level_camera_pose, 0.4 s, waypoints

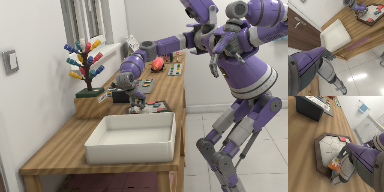R -91 544 1624, -5 100 -8, 57 9 81, 26, tips 16 19 107, 16 76 107, 6 45 62, -10 43 56. L 309 275 1260, 31 94 -11, 95 -30 9, 96, tips 15 12 123, 21 -106 124, 4 -106 125, -12 -107 122. Base. Camera 560, -3 27 96, 99 11 0
R477636656495600492557509581026t500500500i500500500m500500500r500500500 L577569565531594489595470509096t500500500i500500500m500500500r500500500 B500500500

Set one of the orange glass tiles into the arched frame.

R477636656495600492557509581011t500505498i501495499r500499500
